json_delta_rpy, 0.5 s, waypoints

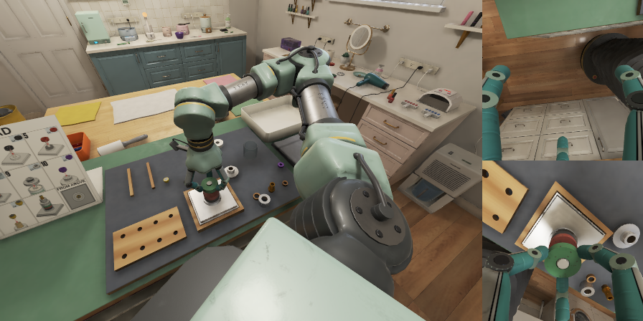R 358 -262 123, 0 0 -100, -25 -97 0, 43, tips 0 -29 146, 26 15 146, -26 15 146. L 367 355 261, 0 0 -100, 0 -100 0, 142, tips 0 82 147, 71 -41 147, -71 -41 147. Base. Head -51 45. Camera 76 -63 552, 44 -55 -71, -77 -63 0

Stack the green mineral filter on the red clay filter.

{"right": {"position": {"x": -0.3, "y": -0.4, "z": -25.6}, "grip": 0.20, "thumb": {"thumb_x": 0.0, "thumb_y": 9.8, "thumb_z": -3.4}, "index": {"index_x": -13.7, "index_y": -7.2, "index_z": -5.4}, "middle": {"middle_x": 12.5, "middle_y": -7.6, "middle_z": -4.3}}, "left": {"position": {"x": 0.2, "y": -0.5, "z": 0.0}}, "base": {"forward": 0.1, "left": 0.1, "turn_left": 0.0}}
